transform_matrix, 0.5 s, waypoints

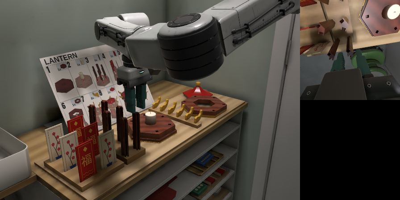R 673 193 171, 0 0 -100, 1 -100 0, 30. Base. Camera 92 784 527, 62 -69 -38, -75 -66 -1
matrix: 1.000 0.008 -0.003 0.673 0.008 -1.000 -0.001 0.193 -0.003 0.001 -1.000 0.171; gripper: 0.030
base: 0.000 0.000 0.000

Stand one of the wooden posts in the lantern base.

matrix: 1.000 0.007 -0.003 0.673 0.007 -1.000 -0.001 0.194 -0.003 0.001 -1.000 0.135; gripper: 0.000
